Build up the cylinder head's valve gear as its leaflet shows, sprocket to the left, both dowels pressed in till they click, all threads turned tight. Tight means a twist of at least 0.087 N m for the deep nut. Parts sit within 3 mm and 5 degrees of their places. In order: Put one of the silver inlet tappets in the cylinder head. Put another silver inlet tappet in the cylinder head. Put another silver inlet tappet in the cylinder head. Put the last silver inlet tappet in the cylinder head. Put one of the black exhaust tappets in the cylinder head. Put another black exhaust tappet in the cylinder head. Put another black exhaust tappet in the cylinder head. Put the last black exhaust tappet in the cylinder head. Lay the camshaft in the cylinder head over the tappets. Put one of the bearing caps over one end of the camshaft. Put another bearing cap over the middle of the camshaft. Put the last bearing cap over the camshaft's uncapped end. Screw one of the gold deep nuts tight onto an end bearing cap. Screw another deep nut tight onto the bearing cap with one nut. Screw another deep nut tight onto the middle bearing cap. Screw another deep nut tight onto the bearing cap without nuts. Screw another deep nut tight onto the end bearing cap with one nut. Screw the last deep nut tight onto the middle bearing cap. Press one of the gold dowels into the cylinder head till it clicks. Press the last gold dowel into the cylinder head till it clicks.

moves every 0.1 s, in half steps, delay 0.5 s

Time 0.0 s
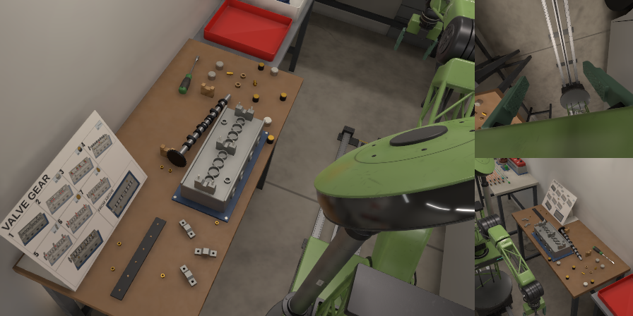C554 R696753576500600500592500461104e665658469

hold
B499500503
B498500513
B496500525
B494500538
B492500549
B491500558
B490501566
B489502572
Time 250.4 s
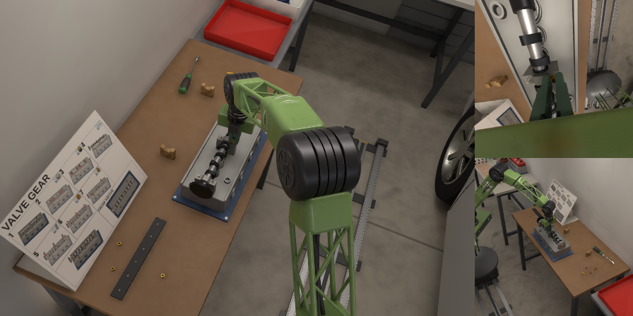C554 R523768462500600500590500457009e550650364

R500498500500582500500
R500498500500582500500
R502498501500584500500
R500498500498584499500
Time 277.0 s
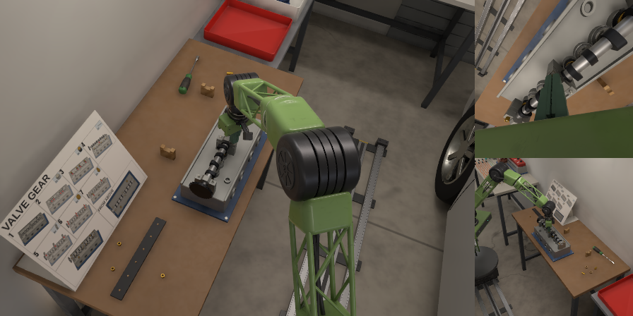C554 R523768462500600500413500450000e550650364

R500490500500466500500
R500494500500434500500
R499500502500420500500
R500500500500418500500
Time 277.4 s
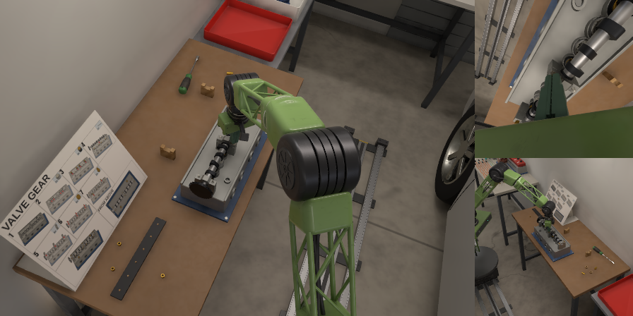C554 R523768463500600500411500454005e550650364

R500500500500418500500
R500502500500418500500
R501500498500418500500
R500500500500418500500
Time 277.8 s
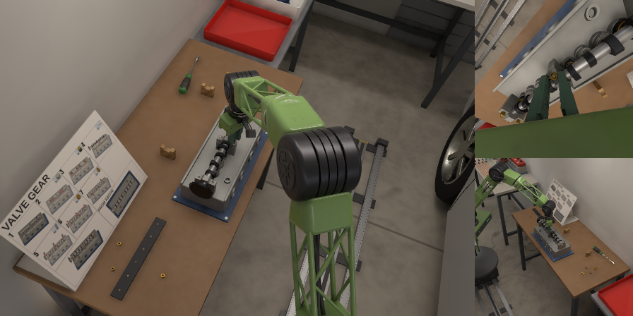C554 R523766463500600500437500423017e550650363

R500500500500418500500
R500500500500418500500
R500500500500416500500
R500500500500416500500
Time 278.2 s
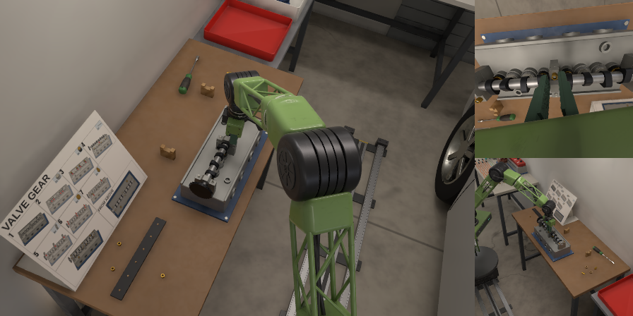C554 R523766463500600500494500400017e550650363

R500502500500418500500
R500500500500418500500
R500500500500418500500
R500500500500418500500
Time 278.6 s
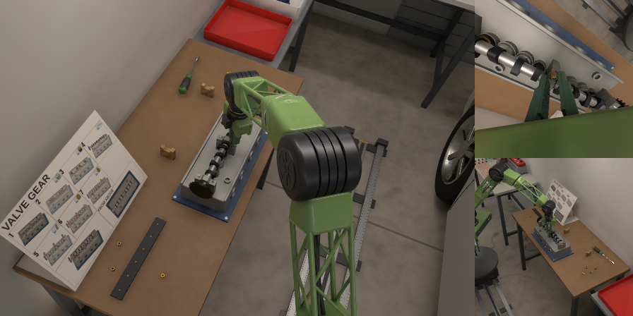C554 R523766463500600500554500416017e550650363

R500500500500418500500
R500500500500418500500
R500500500500418500500
R500500500500416500500
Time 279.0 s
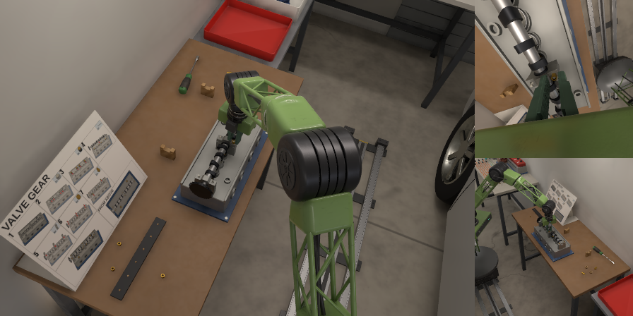C554 R523766463500600500593500463017e550650363

R500500500500416500500
R500500500500418500500
R500502500500418500500
R500502500500418500500
